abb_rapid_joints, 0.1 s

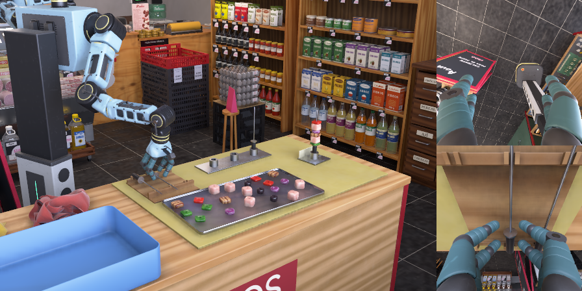R joints -38 3 85 89 44 -101 117, -63 -536 48, 8 22 -97, -93 36 0, 30, tips 19 -23 131, 19 23 131, -19 23 131, -19 -23 131. L joints 123 75 -111 111 102 -98 125, 418 342 383, 0 0 -100, 0 -100 0, 112, tips 19 66 131, 19 -66 131, -19 -66 131, -19 66 131. Torso joints 901. Base. Camera -1354 -1589 751, 80 49 -34, 53 -85 0
T_ROB_R: MoveAbsJ [-37.7,3.4,84.5,88.9,43.6,-100.6,117.1], vmax, fine, tool0;
T_ROB_R: g_MoveTo 29.7;
T_ROB_R: Set_thumb [18.6,-22.8,130.9];
T_ROB_R: Set_index [18.6,23.1,131.2];
T_ROB_R: Set_middle [-18.6,22.7,130.7];
T_ROB_R: Set_ring [-18.6,-22.9,131.2];
T_ROB_L: MoveAbsJ [123.4,74.6,-110.7,110.8,102.3,-97.9,125.5], vmax, fine, tool0;
T_ROB_L: g_MoveTo 111.7;
T_ROB_L: Set_thumb [18.6,66.1,131.0];
T_ROB_L: Set_index [18.6,-66.1,131.0];
T_ROB_L: Set_middle [-18.6,-66.1,131.0];
T_ROB_L: Set_ring [-18.6,66.1,131.0];
Set_torso [901.4];
Set_base [0.0,0.0,0.0];

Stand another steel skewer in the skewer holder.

T_ROB_R: MoveAbsJ [-37.0,3.5,83.7,86.5,42.7,-98.2,116.1], vmax, fine, tool0;
T_ROB_R: g_MoveTo 29.4;
T_ROB_R: Set_index [18.6,23.2,131.2];
T_ROB_R: Set_middle [-18.6,22.4,130.7];
T_ROB_R: Set_ring [-18.6,-23.0,131.1];
